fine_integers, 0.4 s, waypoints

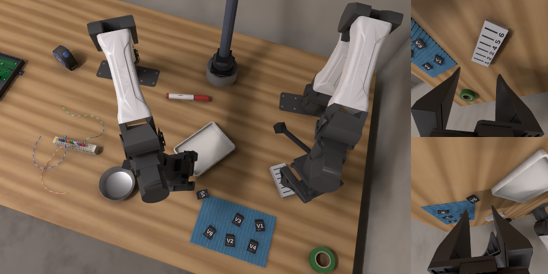R 404 -45 67, -12 59 -80, -99 -11 7, 42. L 342 244 84, 25 2 -97, -58 80 -13, 66. Camera 668 43 908, -43 -5 -90, -19 98 3
40416,-4511,6651,-19715,18099,7213,4200,34223,24424,8449,-9093,27492,-882,6600

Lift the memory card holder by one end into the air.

40556,1866,5843,-22154,14143,5625,4232,34831,23675,6950,-6710,28201,346,6600
